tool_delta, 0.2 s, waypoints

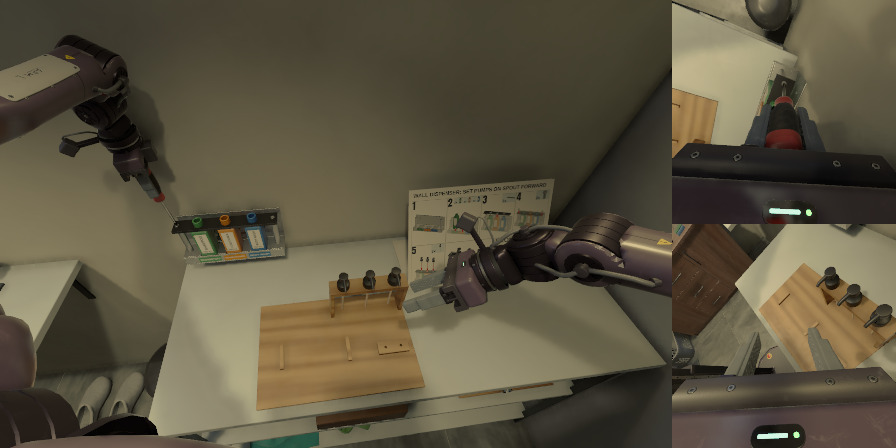R 144 501 285, -74 67 5, 40 38 83, 56. L -429 467 547, -1 100 7, -40 -7 91, 29. Base. Head 16 47. Camera 809, 0 73 68, 100 0 0

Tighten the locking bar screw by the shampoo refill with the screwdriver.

R499500500500500500500 L500499498499499443471 B499500500 E499500
